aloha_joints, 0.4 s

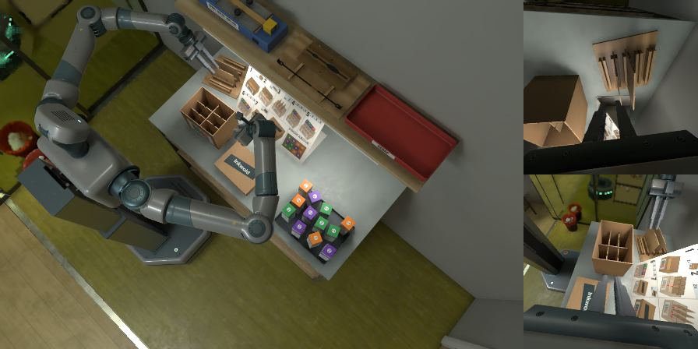R joints 89 67 -80 111 -61 75 -50, 525 -267 262, -2 57 -82, 100 4 0, 16. L joints 88 36 -95 89 108 -53 -33, 692 62 160, 10 -58 -81, 98 18 -1, 22. Torso joints 754. Base. Camera 181 -809 1723, 17 22 -96, 67 -74 -5
[1.543, 0.620, -1.650, 1.555, 1.881, -0.929, -0.576, 0.17, 1.562, 1.176, -1.397, 1.945, -1.061, 1.312, -0.865, 0.12, 0.754, 0.000, 0.000, 0.000]

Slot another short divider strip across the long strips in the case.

[1.516, 0.584, -1.619, 1.464, 1.889, -0.914, -0.599, 0.17, 1.562, 1.177, -1.397, 1.946, -1.060, 1.312, -0.865, 0.12, 0.754, 0.000, 0.000, 0.000]
